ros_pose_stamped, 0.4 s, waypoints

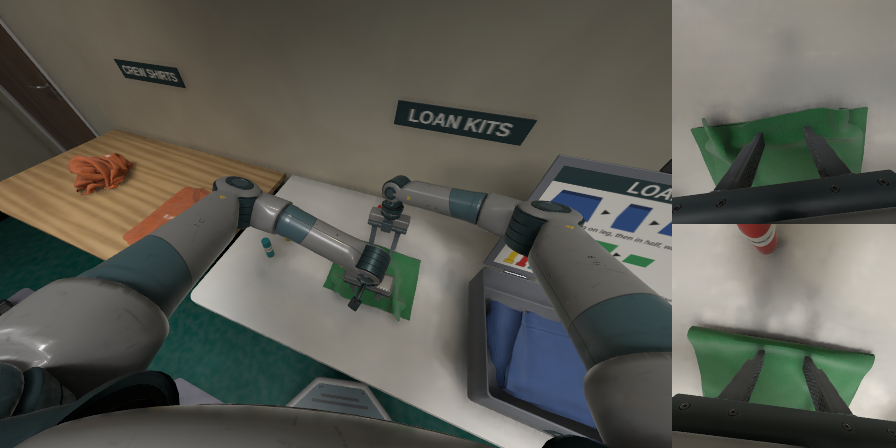R 623 -99 27, -19 5 -98, -25 -97 0, 63. L 454 -49 26, 19 -4 -98, 24 97 1, 66. Base. Head 7 49. Camera 134 9 720, 65 8 -75, 12 -99 0
right_pose: {position: {x: 0.6231, y: -0.0986, z: 0.0269}, orientation: {x: -0.987, y: 0.124, z: 0.099, w: 0.011}}
right_gripper: {position: 0.0635}
left_pose: {position: {x: 0.4536, y: -0.0489, z: 0.0261}, orientation: {x: 0.121, y: 0.988, z: -0.008, w: 0.097}}
left_gripper: {position: 0.0657}
base: {forward: 0.0000, left: 0.0000, turn_left: 0.000}
head: {pan: 0.121, tilt: 0.851}

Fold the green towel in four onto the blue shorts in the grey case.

right_pose: {position: {x: 0.6229, y: -0.0980, z: 0.0169}, orientation: {x: -0.987, y: 0.124, z: 0.098, w: 0.011}}
right_gripper: {position: 0.0660}
left_pose: {position: {x: 0.4544, y: -0.0493, z: 0.0174}, orientation: {x: 0.120, y: 0.988, z: -0.009, w: 0.096}}
left_gripper: {position: 0.0627}
head: {pan: 0.121, tilt: 0.850}
